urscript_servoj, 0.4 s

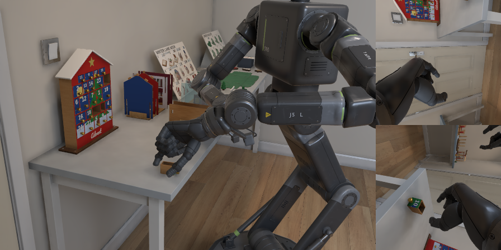R joints 38 10 -86 100 -19 -78 16, 419 59 84, 65 -41 -63, 53 85 0, 27, tips 15 18 124, 15 76 126, 6 43 74, -10 40 66, -22 39 60. L joints 28 72 -38 102 79 -30 -67, 518 376 200, 66 23 -71, -34 94 -1, 28, tips 15 -17 124, 15 -76 125, 6 -44 74, -10 -40 66, -22 -39 59. Torso joints 375. Base. Camera 672 1113 587, -25 -90 -35, -96 26 3
servoj([0.6698, 0.1661, -1.4970, 1.7402, -0.3367, -1.3691, 0.2802]) # right
rq_move(183) # right
set_thumb([0.015, 0.018, 0.124]) # right
set_index([0.015, 0.076, 0.126]) # right
set_middle([0.006, 0.043, 0.074]) # right
set_ring([-0.010, 0.040, 0.066]) # right
set_little([-0.022, 0.039, 0.060]) # right
servoj([0.4908, 1.2486, -0.6648, 1.7825, 1.3823, -0.5194, -1.1705]) # left
rq_move(182) # left
set_thumb([0.015, -0.017, 0.124]) # left
set_index([0.015, -0.076, 0.125]) # left
set_middle([0.006, -0.044, 0.074]) # left
set_ring([-0.010, -0.040, 0.066]) # left
set_little([-0.022, -0.039, 0.059]) # left
set_torso([0.375])
set_base([0.000, 0.000, 0.0000])

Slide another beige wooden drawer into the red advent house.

servoj([0.6527, 0.1583, -1.5317, 1.6809, -0.3988, -1.3159, 0.2999]) # right
rq_move(182) # right
set_thumb([0.015, 0.017, 0.124]) # right
set_middle([0.006, 0.043, 0.075]) # right
set_ring([-0.010, 0.040, 0.067]) # right
set_little([-0.021, 0.039, 0.060]) # right
servoj([0.4906, 1.2487, -0.6648, 1.7822, 1.3842, -0.5188, -1.1722]) # left
rq_move(181) # left
set_thumb([0.015, -0.016, 0.124]) # left
set_little([-0.021, -0.039, 0.059]) # left
